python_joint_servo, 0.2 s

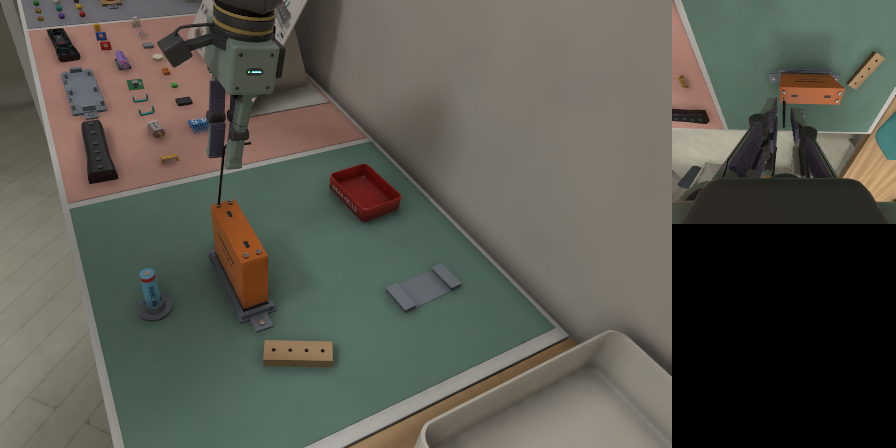R joints -61 110 79 103 63 102 134, 661 54 189, -14 1 -99, 1 -100 -1, 17. Torso joints 599. Base. Camera 499 -463 551, 40 63 -66, 88 -47 9
arm.servo_j([-1.067, 1.916, 1.381, 1.790, 1.096, 1.782, 2.339])
arm.gripper.move(0.017)
torso.move(0.599)
base.move(0.000, 0.000, 0.000)

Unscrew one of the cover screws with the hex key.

arm.gripper.move(0.000)
